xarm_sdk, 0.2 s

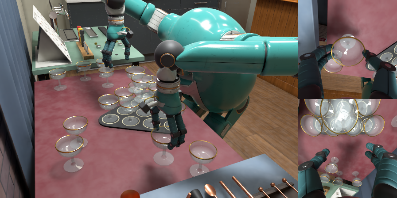R 391 -102 938, 1 1 -100, 94 35 1, 91, tips 0 -55 146, 12 54 147, -12 54 147. L 462 327 865, 0 0 -100, -3 -100 0, 71, tips 0 47 145, 12 -41 147, -12 -41 147. Base. Camera 803 760 1290, -48 -73 -49, -84 54 1
right.set_servo_cartesian([390.6, -102.2, 937.8, 179.5, -0.6, 110.3])
right.set_gripper_position(615)
right.move_thumb(0.0, -54.6, 145.6)
right.move_index(11.5, 53.6, 146.5)
right.move_middle(-11.5, 53.9, 146.6)
left.set_servo_cartesian([462.2, 327.3, 864.5, 179.9, 0.2, -1.9])
left.set_gripper_position(477)
left.move_thumb(0.0, 46.8, 145.2)
left.move_index(11.5, -40.8, 146.6)
left.move_middle(-11.5, -41.2, 146.6)
base.move(0.0, 0.0, 0.0)

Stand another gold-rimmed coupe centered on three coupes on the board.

right.set_servo_cartesian([410.4, -137.8, 928.8, 179.9, -0.3, 114.8])
right.set_gripper_position(620)
right.move_thumb(0.0, -55.7, 145.6)
right.move_index(11.5, 54.0, 146.5)
right.move_middle(-11.5, 54.2, 146.5)
left.set_servo_cartesian([425.4, 303.5, 892.5, 179.9, 0.4, -1.8])
left.set_gripper_position(375)
left.move_thumb(0.0, 37.8, 144.7)
left.move_index(11.5, -33.2, 145.9)
left.move_middle(-11.5, -33.4, 145.7)
